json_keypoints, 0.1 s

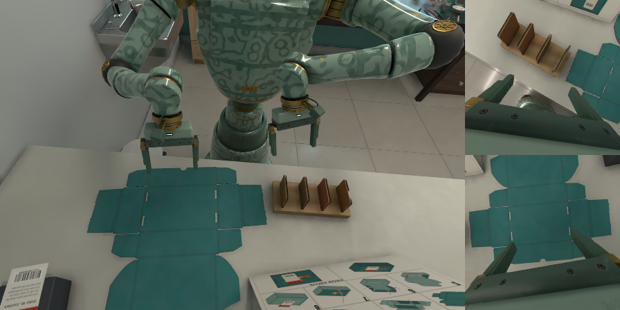R 522 -201 145, 40 2 -92, 24 -97 9, 110. L 428 132 151, 36 19 -91, 30 -95 -7, 110. Base. Camera 851 -44 682, -58 0 -82, -6 100 5
{"right": {"points": [473.7, -203.1, 254.8, 506.4, -137.9, 139.5, 537.7, -263.6, 150.5]}, "left": {"points": [384.7, 109.4, 260.9, 447.9, 70.0, 146.5, 408.7, 193.6, 156.2]}, "base": [0.0, 0.0, 0.000]}

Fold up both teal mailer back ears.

{"right": {"points": [473.7, -203.5, 254.8, 506.3, -138.1, 139.5, 537.6, -263.8, 150.4]}, "left": {"points": [384.6, 109.0, 261.0, 447.8, 69.7, 146.6, 408.7, 193.3, 156.4]}, "base": [19.5, -20.2, -0.037]}
